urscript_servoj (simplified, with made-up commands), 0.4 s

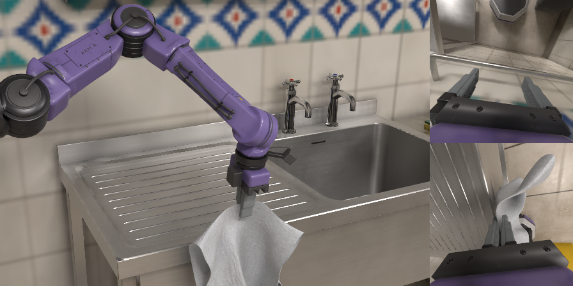R joints 138 55 -98 97 -131 77 -81, -15 -683 87, 20 0 -98, -98 0 -20, 7. L joints 137 -7 41 56 11 -104 70, 553 -6 351, 0 0 -100, 0 100 0, 94. Torso joints 839. Camera -1068 -110 683, 85 -40 -34, -43 -90 0
right: servoj([2.4172, 0.9515, -1.7087, 1.6972, -2.2831, 1.3416, -1.4134])
right: rq_move(237)
left: servoj([2.3963, -0.1260, 0.7159, 0.9745, 0.1856, -1.8210, 1.2284])
left: rq_move(0)
set_torso([0.839])

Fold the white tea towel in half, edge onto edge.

right: servoj([2.1324, 0.7465, -1.3682, 1.7594, -2.2903, 1.0221, -0.9991])
right: rq_move(241)
left: servoj([2.3925, -0.1257, 0.7150, 0.9723, 0.1851, -1.8204, 1.2263])
